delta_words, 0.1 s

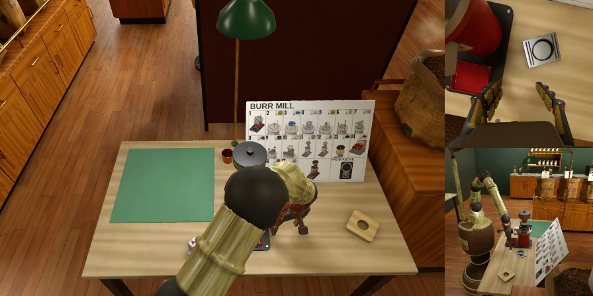R 220 1019 521, -4 99 11, 97 1 25, 81. Base. Camera 1084, -1 75 67, 100 1 0

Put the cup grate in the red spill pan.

R right 27 away 42 tipaway 1 ccw 5 close 5 B500500500
